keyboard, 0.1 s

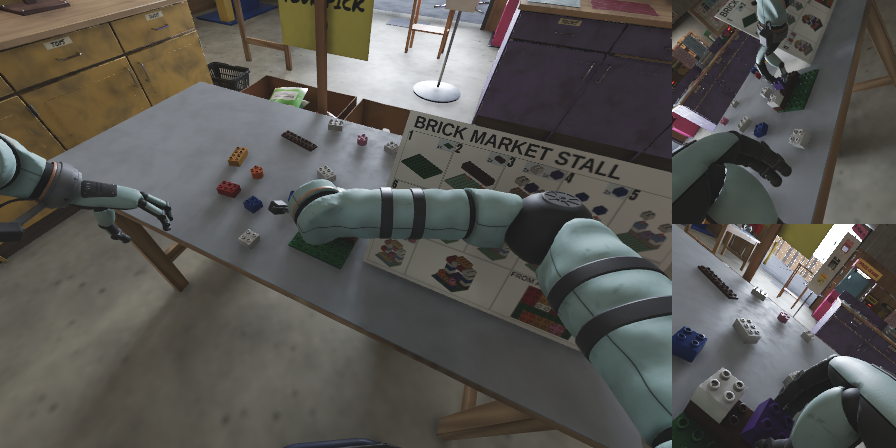R 1 437 384, -9 97 21, 46 -15 88, 26, tips 12 19 104, 18 57 105, 4 58 105. L -327 380 298, 0 100 0, -87 0 -49, 51, tips 13 -7 104, 18 -71 105, 3 -71 105. Base. Camera 1271, 1 77 64, 100 -2 0

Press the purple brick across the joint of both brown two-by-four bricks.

R> f1 x15 L> x1
